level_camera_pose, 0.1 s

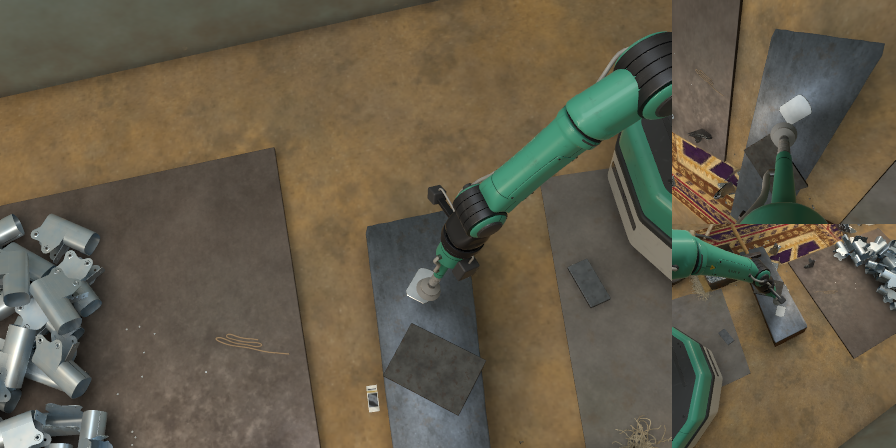R -33 1447 486, -32 94 -13, 82 35 45, 40. Camera 1598, -13 91 39, 99 14 0
R492862371468594487582535545040

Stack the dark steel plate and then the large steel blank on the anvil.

R491866378477597493587524543040
